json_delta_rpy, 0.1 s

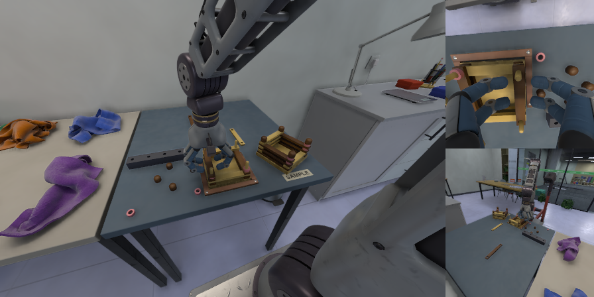R 638 90 56, 0 0 -100, 13 99 0, 33, tips 18 -25 131, 18 25 131, -18 24 131, -18 -24 130. Base. Head -20 39. Camera 330 161 375, 73 -27 -63, -34 -94 0

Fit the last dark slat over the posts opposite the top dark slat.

{"arm": {"position": {"x": 3.5, "y": 0.8, "z": 9.2}, "grip": 0.32}}
